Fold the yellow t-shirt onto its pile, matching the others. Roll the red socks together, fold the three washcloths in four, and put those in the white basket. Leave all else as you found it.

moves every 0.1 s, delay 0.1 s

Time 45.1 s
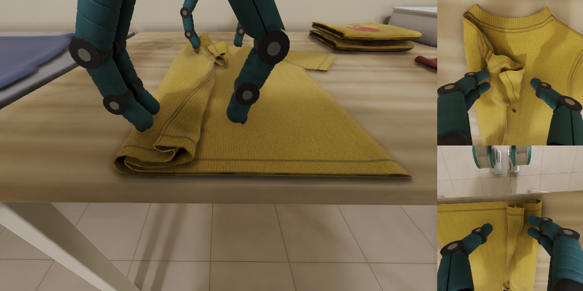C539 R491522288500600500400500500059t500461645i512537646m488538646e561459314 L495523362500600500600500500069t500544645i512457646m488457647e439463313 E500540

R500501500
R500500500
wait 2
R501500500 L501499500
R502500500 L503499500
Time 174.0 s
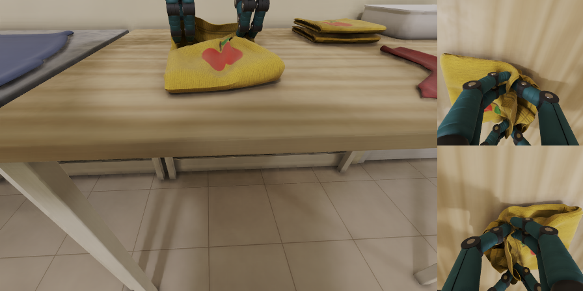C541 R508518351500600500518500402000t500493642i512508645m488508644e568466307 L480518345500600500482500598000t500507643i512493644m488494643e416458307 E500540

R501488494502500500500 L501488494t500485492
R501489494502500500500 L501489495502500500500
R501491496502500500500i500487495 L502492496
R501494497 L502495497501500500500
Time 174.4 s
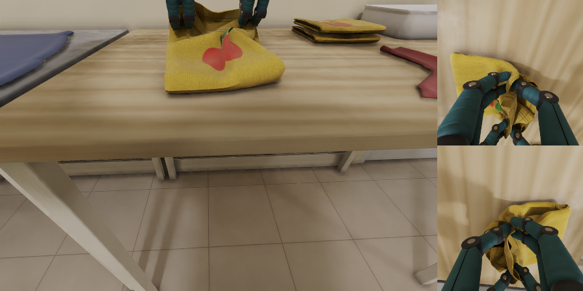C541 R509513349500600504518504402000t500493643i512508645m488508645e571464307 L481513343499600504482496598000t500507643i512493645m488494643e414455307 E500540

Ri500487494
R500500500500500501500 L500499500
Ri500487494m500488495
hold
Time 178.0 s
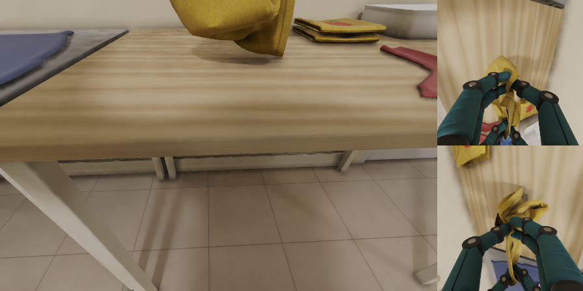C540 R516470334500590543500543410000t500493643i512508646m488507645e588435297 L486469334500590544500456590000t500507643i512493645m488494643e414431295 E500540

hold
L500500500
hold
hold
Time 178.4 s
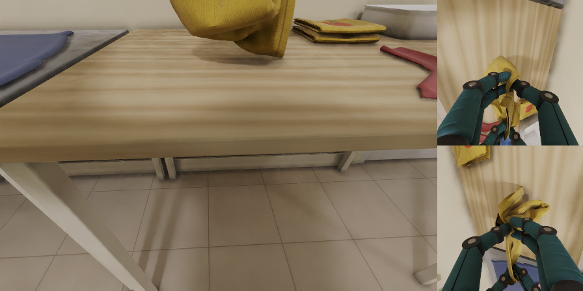C541 R511471338501590544499544410000t500493643i512508646m488507645e582436300 L481471338500590544501456590000t500507643i512493645m488494643e408432300 E500540

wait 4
E499499
E499486
E500459
E500427
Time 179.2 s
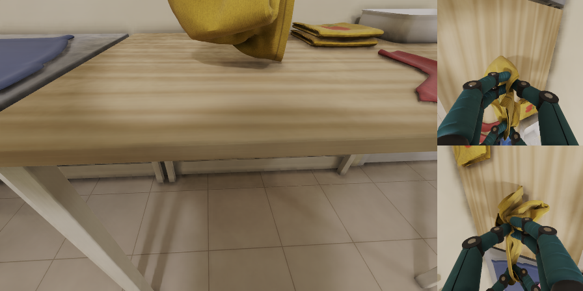C540 R510471337501590544500544410000t500493643i512508646m488507645e582436300 L481471338500590544501456590000t500507643i512493645m488494643e408433300 E500538

E500404
E500400
E500417
E500448
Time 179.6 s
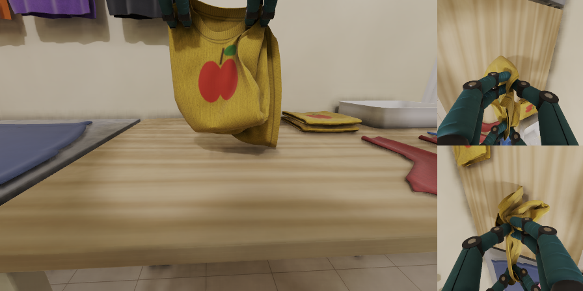C520 R515478335500590544501544410000t500493643i512508646m488507645e586443298 L485478335500590544500456590000t500507643i512493645m488494643e412439295 E500516

hold
hold
hold
hold
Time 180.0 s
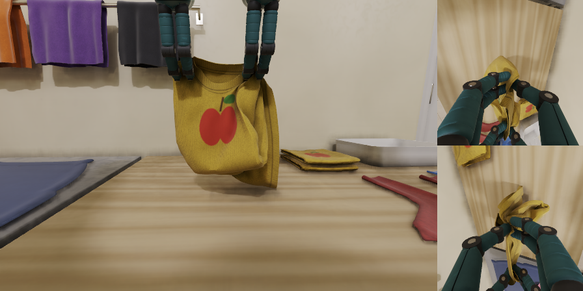C508 R515482335501590544499544410000t500493643i512508646m488507645e586447297 L485482335500590544501456590000t500507643i512493645m488494643e412443297 E500509

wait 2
R500500498 L500500498
R500501496 L500501496499500500500
R500501494499500500500 L500502493
R501502492 L500502491499500500500
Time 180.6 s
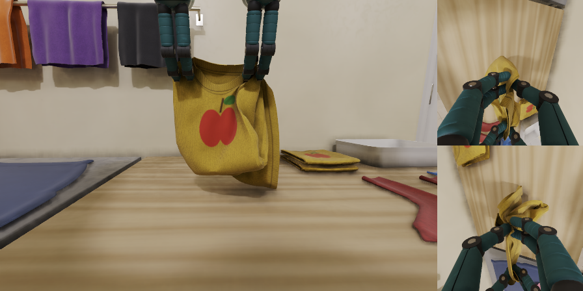C508 R515482333501590543500543410000t500493643i512508646m488507645e586447297 L485483333500590543501457590000t500507643i512493645m488494643e412443297 E500509

R501504489498500500500 L500503489498500500500
R500505486498500500500 L500505486498500500500
R500506485498501501500 L500506485498500500500
R500508484497500500500 L500507484497500500500e499497498
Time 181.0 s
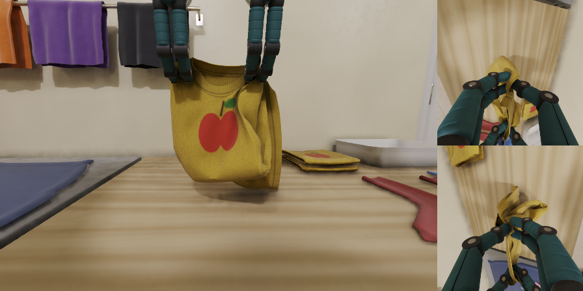C508 R515485327500591541499541409000t500493643i512508646m488507645e587447297 L485484328500591541501459591000t500507643i512493645m488494643e411444297 E500509

R500510486496500500500 L500509485496500500500e500499499
R500511488496500500500 L500511487496500500500
R500512492496500500500 L500512492496500500500
R500512496496500500500 L500513496496500500500
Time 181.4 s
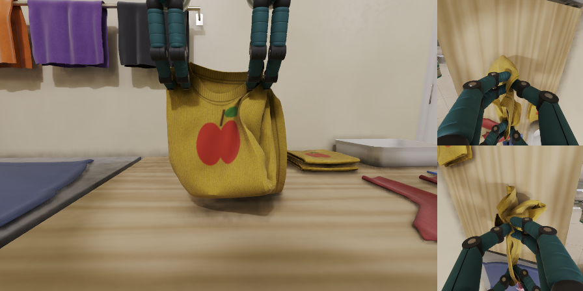C509 R510487323500593536500536407000t500493643i512508646m488507645e583448299 L480487323500593536500464593000t500507643i512493645m488494643e406443296 E500509

R500514500497500500500 L500515500497500500500
R500516503497500500500 L500516503497500500500
R500518506497500500500 L500518505496500500500
R500519508497500501500 L500519507497500500500
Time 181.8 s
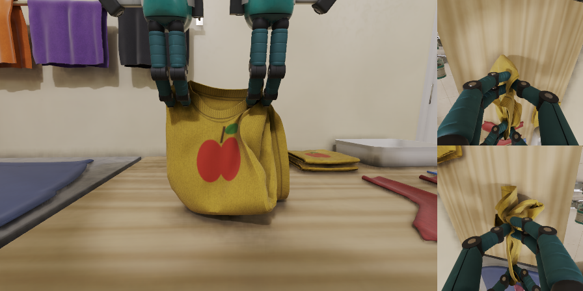C509 R510495324500595531500531405000t500493643i512508646m488507645e583452300 L480495323500595530500470595000t500507643i512493645m488494643e406447298 E500509

R500520509496500501500 L500520509497500500500
R500520510497500500500e499509502 L500519510497500500500
R499519510497500500500e498507502 L500519510497500500500
R500517510497500500500 L500518510497500500500
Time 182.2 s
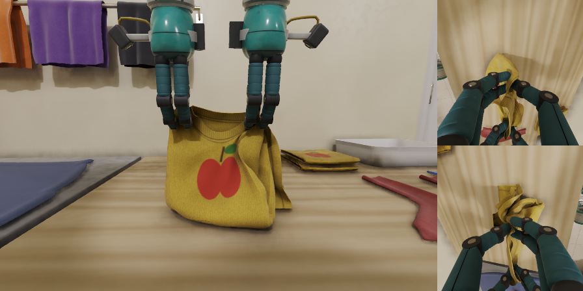C509 R510503327500596527500527404000t500493643i512508646m488507645e583456301 L480502327500597526500474597000t500507643i512493645m488494643e406451299 E500509

R500516510497500500500 L500517511497500500500
R500515511497500500500 L500515512497500500500
R500515513497500500500 L500515512497500500500
R500515514497500500500 L500515513497500499500
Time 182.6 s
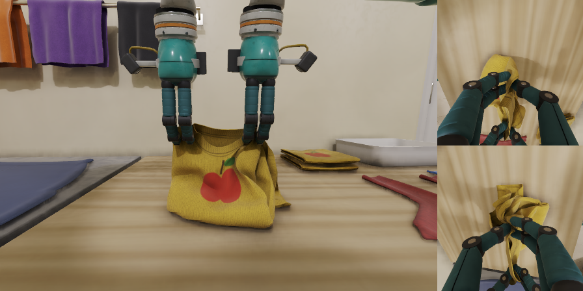C509 R510509332500598522500522402000t500493643i512508646m488507645e582460302 L480510332499598521500479598000t500507643i512493645m488494643e407456301 E500509

R500514514497500500500 L500514514497500499500
R500514515497500500500 L499514514497500500500e506506503
R500514515497500500500 L500514515497500500500e507504503
R500513515497500501500 L500514515497500500500
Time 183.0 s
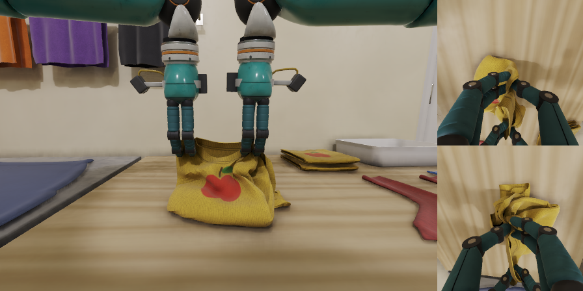C509 R510516338500599516500516401000t500493643i512508646m488507645e580464303 L480516338500599516500484599000t500507643i512493645m488494643e409460302 E500509

R500514514497500501500 L500514514497500500500
R500514514497500500500 L500513514497500500500
R500514514497500500500 L500514514497500500500
R500513513497500500500 L500514513497500500500
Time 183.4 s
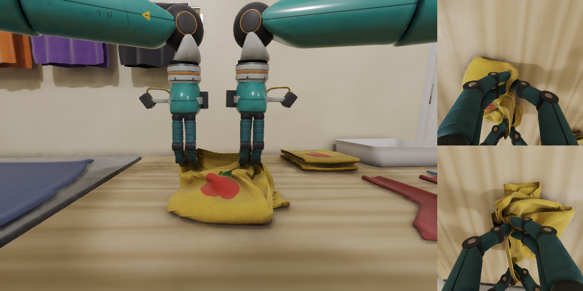C509 R510522344500599511500511401000t500493643i512508646m488507645e577467304 L480522344500599511500489599000t500507643i512493645m488494643e412463303 E500509

R500513512497500500500 L500514513496500500500
R500513513496500500500 L500513513496500500500
R500513512496500500500 L499512512497500500500
R500512511497500500500 L499511510498500500500
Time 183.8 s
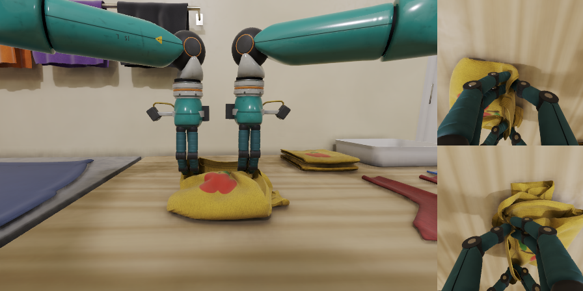C509 R510528350500600505500505400000t500493643i512508646m488507645e573471306 L480528350500600505500495600000t500507643i512493645m488494644e417467305 E500509

R499510509498500500500 L500510509498500500500
R500508508498500500500 L500509508498500500500
R500506506 L500507506498500500500
R500505505499500500500 L500505505
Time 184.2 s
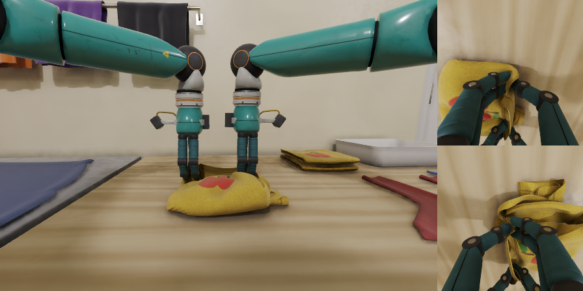C509 R510532354500600501500501400000t500493643i512508646m488507645e569473306 L480533353500600501500499600000t500507643i512493645m488494644e421470306 E500509

R500504504 L500503504499500500500
R500503502 L500502502
R500502501500500500500 L501501501
hold
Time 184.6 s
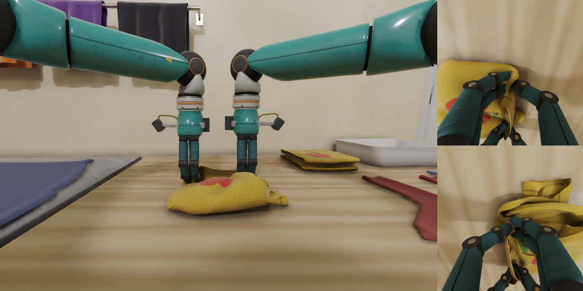C509 R510534355500600501500501400000t500493643i512508646m488507645e567474307 L480534355500600500500500600000t500507643i512493645m488494644e423471306 E500509

R500500500
hold
Rt500515492
Rt500509495i500492496m500493497
Rt500496500i500503499m500504500
Rt500487502i500511501m500512502
Rt500485503i500512501m500513502
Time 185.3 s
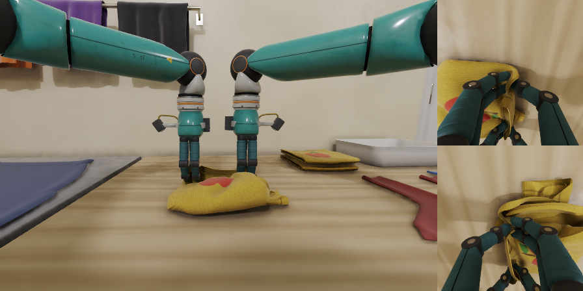C509 R510534355500600501500501400004t500490643i512511645m488510645e567474307 L480534355500600500500500600000t500507643i512493645m488494644e423471306 E500509

Rt500487502i500511501m500513502
Rt500494501i500505501m500510501
Rt500499500m500507500
Rm500505500
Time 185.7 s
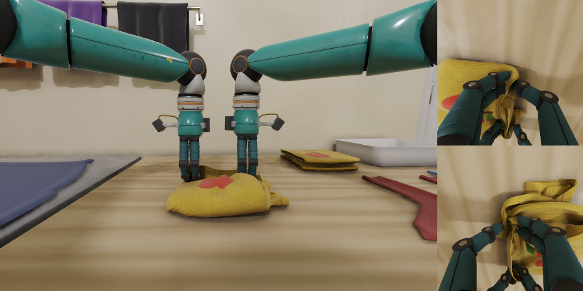C509 R510534355500600501500501400026t500478646i512521647m488522647e567474307 L480534355500600500500500600000t500507643i512493645m488494644e423471306 E500509

R500499500i500499500m500503500
R500498499499500500500m500501501
Rm500500501
R500499500m500497500
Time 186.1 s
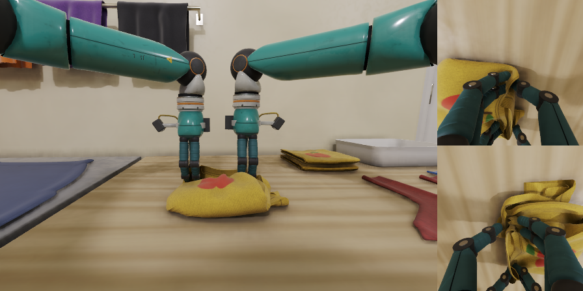C509 R510533355500600500500500400027t500478646i512520647m488525647e567474307 L480534355500600500500500600000t500507643i512493645m488494644e423471306 E500509

R500499500m500496500
R500498499500499500500
hold
R500499500
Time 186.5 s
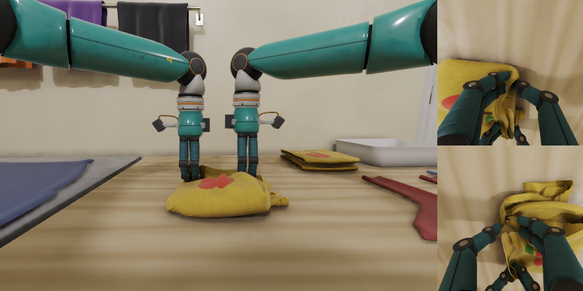C509 R510533355500600500501500400025t500478646i512520647m488521647e567474307 L480534355500600500500500600000t500507643i512493645m488494644e423471306 E500509

R500499500
hold
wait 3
R500499500t500505500i500494500m500494500
hold
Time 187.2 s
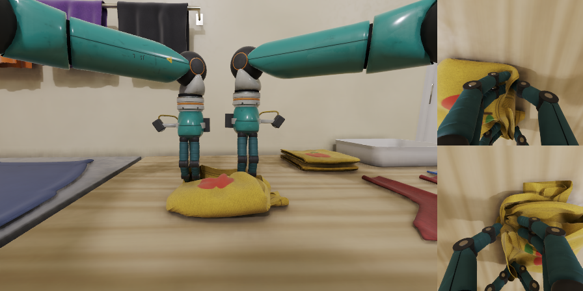C509 R510532355500600500501500400024t500479646i512520647m488520647e567474307 L480534355500600500500500600000t500507643i512493645m488494644e423471306 E500509

R499498500t500505500i500494500m500494500
R499498499t500505500i500494500m500494500
R499498499t500505500i500494500m500494500
R499498499500501499500t500505500i500494500m500494500
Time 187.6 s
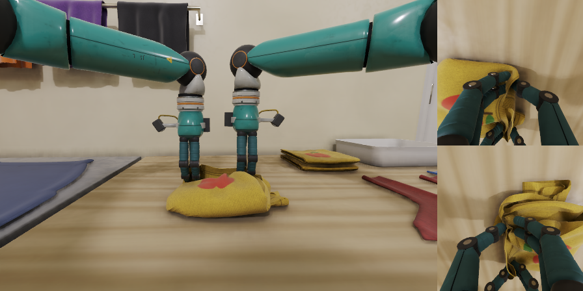C509 R509532354500600500501500400011t500485646i512513647m488513647e567473307 L480534355500600500500500600000t500507643i512493645m488494644e423471306 E500509

Rt500505500i500494499m500493499
R499499499t500505500i500493499m500493499
Rt500505500i500494500m500494500
R499499498t500506500i500494500m500494500
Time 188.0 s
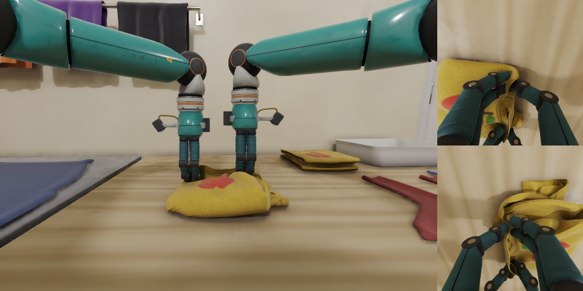C509 R509531354501600500500500400000t500490646i512507647m488507647e566473307 L480534355500600500500500600000t500507643i512493645m488494644e423471306 E500509

R500500497t500507499i500494499m500494499
R500500497t500506497i500494497
R500500498t500515492i500487494m500487494
Rt500523488i500481491m500482491
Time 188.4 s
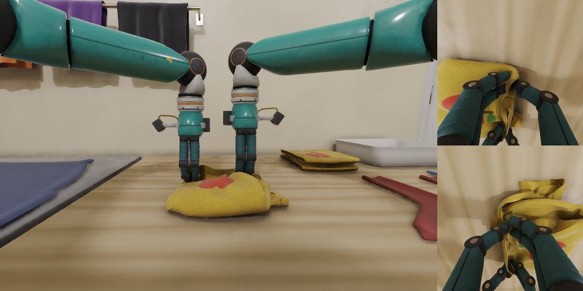C509 R509531353501600500500500400000t500490647i512505648m488505648e567473307 L480534355500600500500500600000t500507643i512493645m488494644e423471306 E500509

Rt500525486i500480489m500480489
Ri500480490m500481490
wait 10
R500499499501500500500 L500499499
R500497498 L500497498
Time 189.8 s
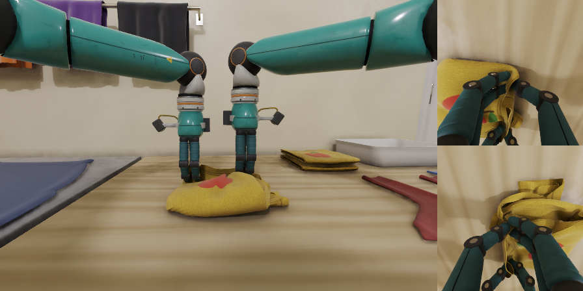C509 R509531353501600500500500400000t500491646i512505648m488504648e567473307 L480534355500600500500500600000t500507643i512493645m488494644e423471306 E500509

R500495498501500500500 L500493497501500500500
R501493497502500500500 L500490495
R501491496 L501488494502500500500
R501489495502500501500e508491498 L501487493
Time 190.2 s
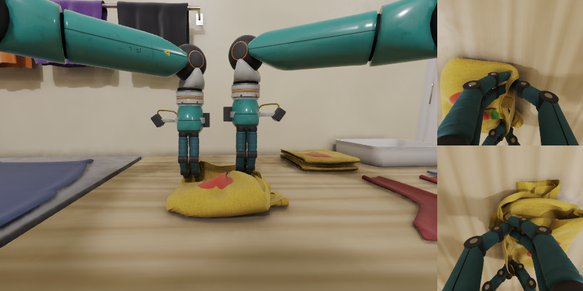C509 R509528352501600502500502400000t500491646i512505648m488504648e569472306 L480530353500600501500499600000t500507643i512493645m488494644e422469306 E500509

R500488495503499501500t500524487 L501487493502500500500
R501489495503499500500 L500487493502500500500
R501490494503500500500 L500488493502500500500
R500489494503500500500 L500487494502500500500
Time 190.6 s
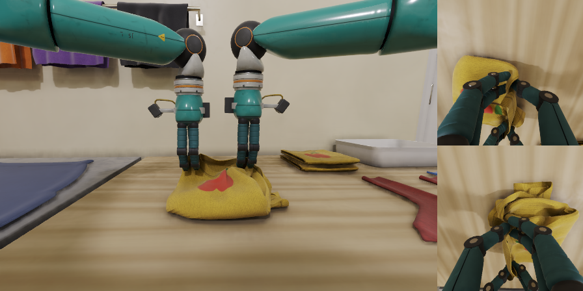C508 R515524348500600507499507400000t500491646i512505648m488504648e578469304 L486525349500600505501495600000t500507643i512493645m488494644e423467305 E500509

R500489494503500500500 L500488493503500500500
R500489495503500500500 L500488493503500500500
R500490494503500500500 L500488493503500500500
R500490494503500500500 L500488494503500500500
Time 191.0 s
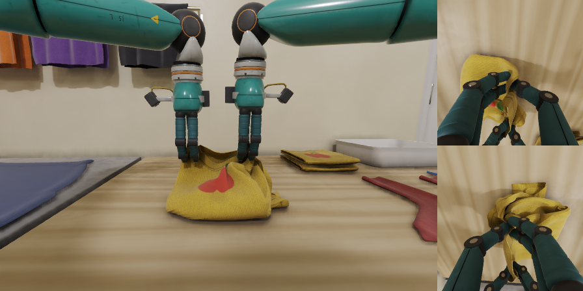C508 R515520346500599512500512401000t500491646i512505648m488504648e580467303 L486521347500600509501491600000t500507643i512493645m488494644e421464304 E500509

R500490495503500500500 L500489494503500500500
R500490495503500500500 L500490494503500500500
R500491494503500500500 L500490494504500500500
R500491494503500500500 L500490494504500500500
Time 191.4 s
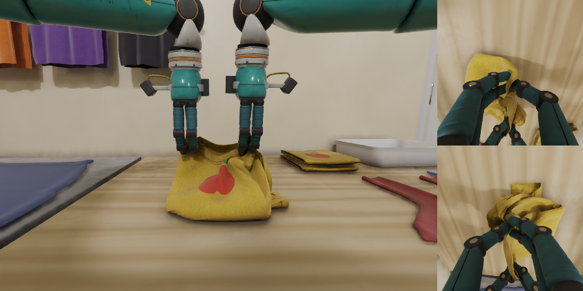C508 R515516344500599516500516401000t500491646i512505648m488504648e582465302 L486516344500599515501485599000t500507643i512493645m488494644e418461303 E500509

R500492495502500500500 L500491495503500500500
R500493495502500500500 L500493496502500500500
R500496497 L500496497
R500497498 L500497498501500500500
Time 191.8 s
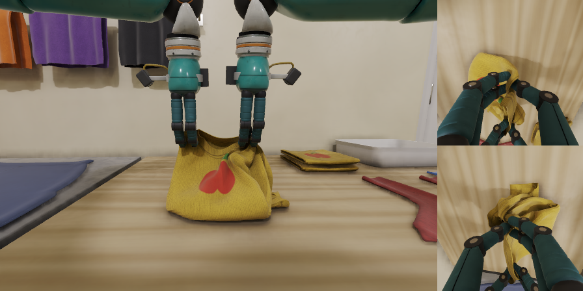C508 R515512342500598520500520402000t500491646i512505648m488504648e584463302 L486512342500598519501481598000t500507643i512493645m488494644e416459303 E500509

hold
hold
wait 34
Rt500515491i500489493m500490493
Rt500494498i500509499m500510499
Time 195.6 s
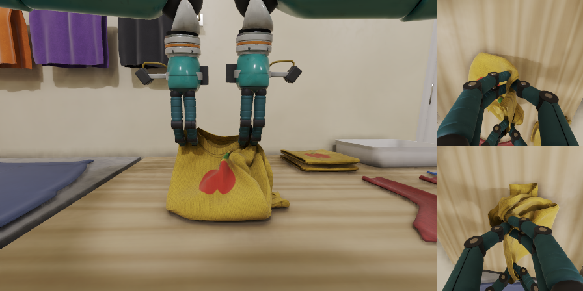C508 R515512341500598520500520402000t500492646i512505648m488504648e584463302 L486512342500598520501480598000t500507643i512493645m488494644e416459302 E500509

Rt500476499i500525499m500528499
Rt500471500i500524500
Rt500475501i500526500m500526500
Rt500489500i500514500m500513500
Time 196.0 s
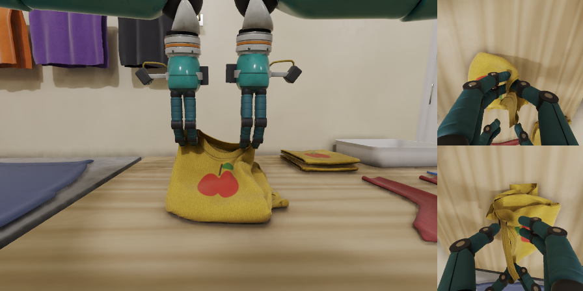C508 R515512341500598520500520402039t500470646i512525647m488527647e584463302 L486512342500598520501480598000t500507643i512493645m488494644e416459302 E500509

hold
hold
hold
hold
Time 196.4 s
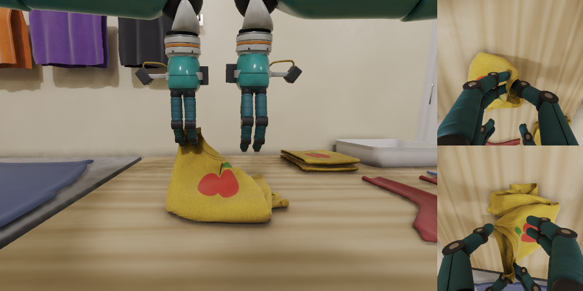C508 R515512341500598520500520402055t500463646i512535647m488535647e584463302 L486512342500598520501480598000t500507643i512493645m488494644e416459302 E500509

hold
hold
hold
hold
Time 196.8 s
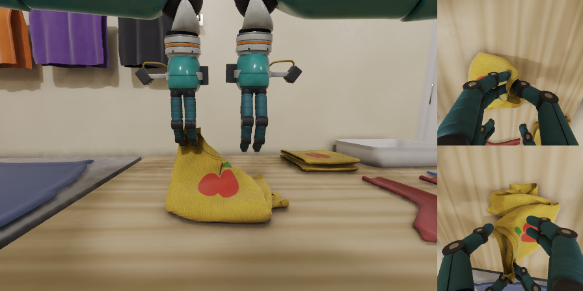C508 R515512341500598520500520402055t500463646i512535647m488536647e584463302 L486512342500598520501480598000t500507643i512493645m488494644e416459302 E500509

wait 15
R500500501 L499501501
L498503503499500500500
R499500502498501500500 L496506505498500500500
R498500504497501500500 L494508506498500500500
R497500505497500500500 L493509508497500500500
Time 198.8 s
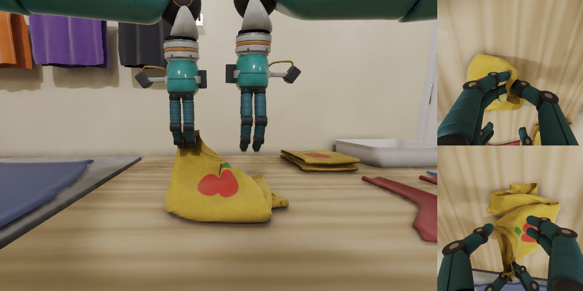C508 R515512342500598518499518402055t500463646i512535647m488536647e583463302 L484514343500598518501482598000t500507643i512493645m488494644e416459303 E500509

R497500505497500500500 L492510509497500500500
R498500505497500500500 L493511509497500500500
R497500505497500500500 L492512509497500500500
R497500505497500500500 L493512508497500500500
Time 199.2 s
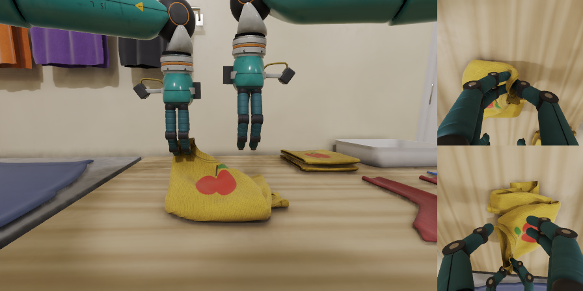C508 R514512344500599513499513401055t500463646i512535647m488536647e580463303 L481518347500599513501487599000t500507643i512493645m488494644e416462303 E500509

R497500504497500500500 L493512509497500500500
R497500504497500500500 L493512509497500500500
R497501505497500500500 L494513508497500500500
R496502505497500500500 L495513508497500500500
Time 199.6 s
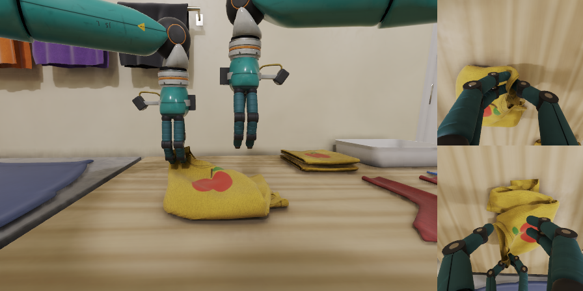C508 R512512346500600508499508400055t500463646i512535647m488536647e577464304 L478524351500600508501492600000t500507643i512493645m488494644e416465303 E500509

R496503504497500500500 L494513509497500500500
R496503504497500500500 L494513509497500500500
R496503504497500500500 L495513508498500500500
R496503503497500500500 L496512507498500500500
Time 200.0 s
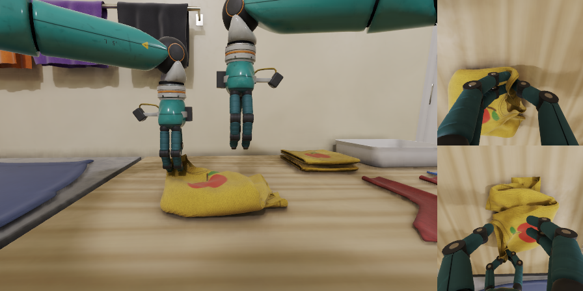C508 R510513348500600504499504400055t500463646i512535647m488536647e573464305 L476530354500600503501497600000t500507643i512493645m488494644e418469304 E500509

R497503503498500500500 L496510507498500500500
R498502503499500500500 L497508505498500500500
R498501502499500500500 L498505503
L499502501
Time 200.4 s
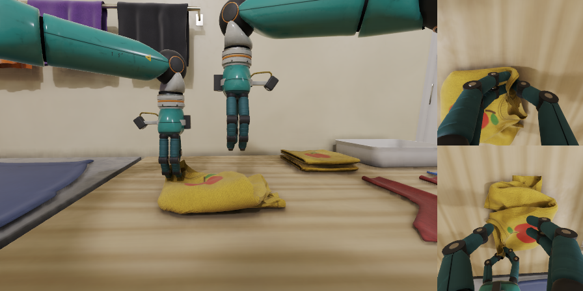C508 R509514349500600501499501400055t500463646i512535647m488536647e570465305 L474534357500600500501500600000t500507643i512493645m488494644e420471305 E500509

hold
hold
hold
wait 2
R499502503t500503500i500496500m500497500
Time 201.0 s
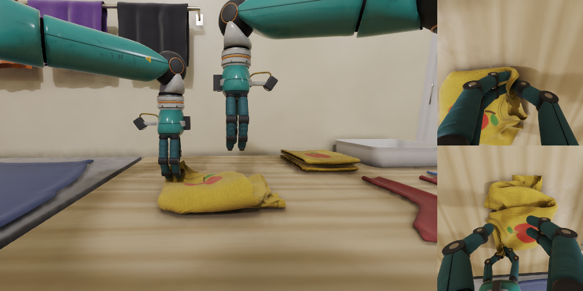C508 R509514349500600500499500400055t500463646i512535647m488536647e569465305 L474534357500600500501500600000t500507643i512493645m488494644e420472305 E500509

R497505506t500505500i500495500m500495500
R494508511499500500500t500505500i500495500m500495500
R493511514498500500500t500505500i500495500m500495500
R493513514t500505500i500495500m500495500
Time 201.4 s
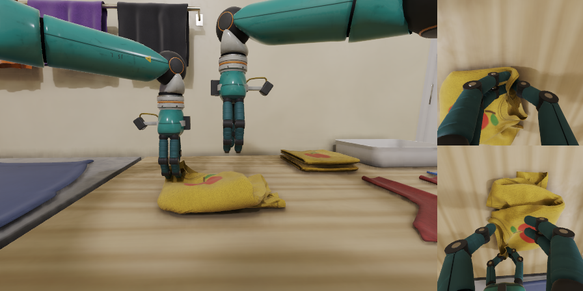C508 R507518354500600499499499400046t500468646i512531647m488531647e563467306 L474534357500600500501500600000t500507643i512493645m488494644e420472305 E500509

R494514513499500499500t500502500i500498500m500498500
R496515510498499499500t500509498i500493499m500493499
R497516507t500504499i500497499m500497499
R498518504499500500500t500510497i500492498m500492498
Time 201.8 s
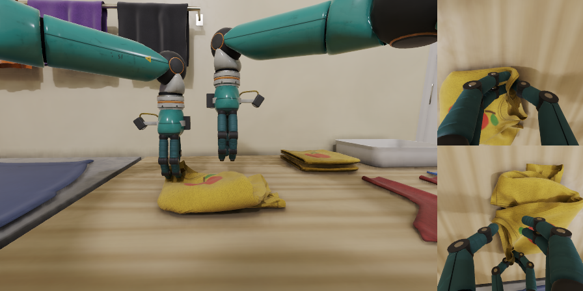C508 R505523358501600496499496400036t500474645i512526647m488526646e557469306 L474534357500600500501500600000t500507643i512493645m488494644e421472305 E500509

R499518503t500498501i500501500m500501500
R499518502499500501500
R500518502498500500500m500503501
R499515501
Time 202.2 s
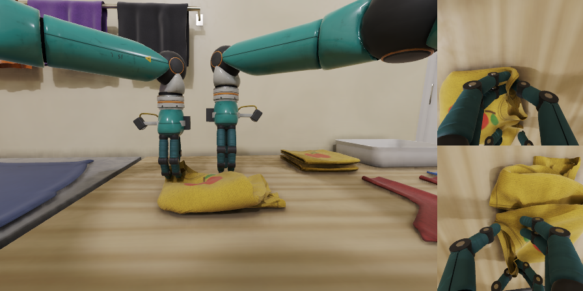C508 R505531359500600494499494400034t500474645i512525646m488525646e555473306 L474534357500600500501500600000t500507643i512493645m488494644e421472305 E500509

R499510500e499501500
hold
hold
hold
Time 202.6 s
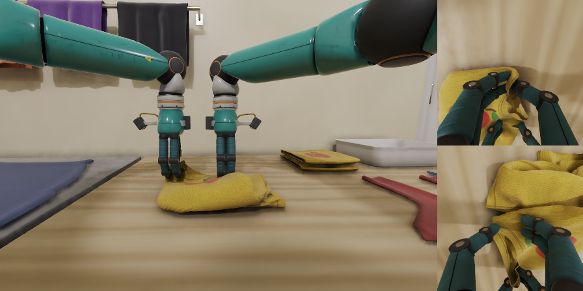C509 R499534360501600494500494400035t500473645i512526646m488526646e548473307 L468533357500600500500500600000t500507643i512493645m488494644e415471304 E500509

hold
R500502501499500501500
R500504501
R500505501
R499504501
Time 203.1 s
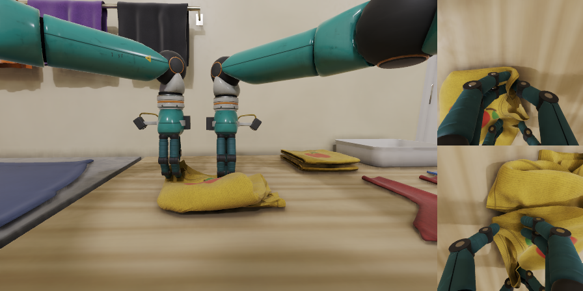C508 R505536359500600493499493400035t500473645i512526646m488526646e553475306 L474534357500600500501500600000t500507643i512493645m488494644e420472305 E500509

R499503500
hold
hold
hold
